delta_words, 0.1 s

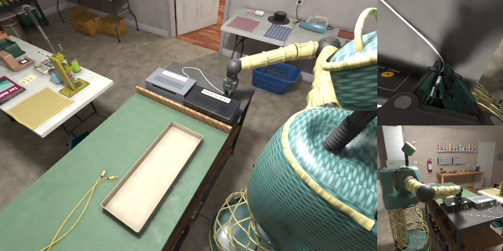R 255 871 942, 0 100 -1, 86 0 -51, 10. Base. Camera 919, 0 78 63, 100 0 0

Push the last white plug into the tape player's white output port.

R left 5 down 1 near 7 tipaway 0 close 10 B500500500
